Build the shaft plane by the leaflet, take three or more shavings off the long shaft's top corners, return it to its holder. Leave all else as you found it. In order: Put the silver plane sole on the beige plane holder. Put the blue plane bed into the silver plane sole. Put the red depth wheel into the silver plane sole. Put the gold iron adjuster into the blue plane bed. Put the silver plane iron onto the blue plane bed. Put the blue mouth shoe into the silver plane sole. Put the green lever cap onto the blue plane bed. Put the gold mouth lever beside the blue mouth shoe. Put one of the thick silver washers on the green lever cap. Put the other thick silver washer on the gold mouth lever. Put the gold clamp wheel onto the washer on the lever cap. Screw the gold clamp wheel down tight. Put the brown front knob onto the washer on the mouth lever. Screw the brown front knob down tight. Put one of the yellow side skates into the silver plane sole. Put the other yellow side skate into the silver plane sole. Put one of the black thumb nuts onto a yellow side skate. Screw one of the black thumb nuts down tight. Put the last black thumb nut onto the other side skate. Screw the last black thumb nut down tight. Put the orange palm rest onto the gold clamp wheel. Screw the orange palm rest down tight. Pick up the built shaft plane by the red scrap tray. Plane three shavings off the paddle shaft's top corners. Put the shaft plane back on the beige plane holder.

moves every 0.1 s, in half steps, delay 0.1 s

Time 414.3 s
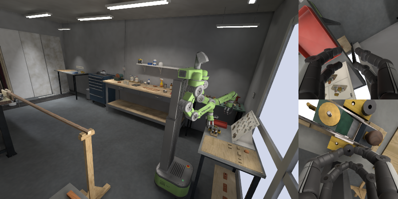C518 R688680580510599487491488401016t517486645i518518645m482505646r482496646e618632547 L772658644499600500589500546026t518521646i518479647m482479647r482521647e701622634

hold
hold
hold
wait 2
R498498497
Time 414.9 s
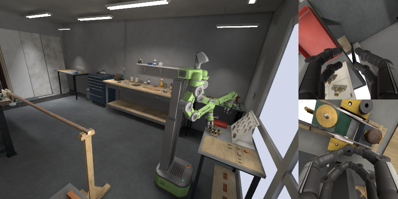C518 R688680580510599488486489402016t517485645i518517645m482505646r482496646e617632547 L772658644499600500589500546026t518521646i518479647m482479647r482521647e701622634

Ri499463478
Ri499463478
Ri498463478
Ri498463478
R498498497500504500500i498463478
R497498499503514498500i498463478
R498498501507526496500i498463478
R498498501507530496500t502525486i498463478
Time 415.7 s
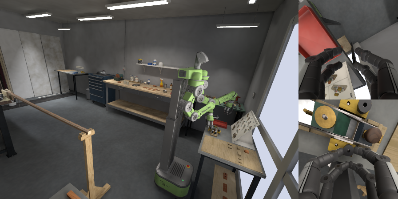C518 R688680581510599489480491402016t517485645i518517645m482505646r482496646e617632547 L773658644499600500589501546026t518521646i518479647m482479647r482521647e701622634

R498498501506530494500i498464479
R497498499504520495500i497464479
R501498497t502526486i497464479
Ri497466480
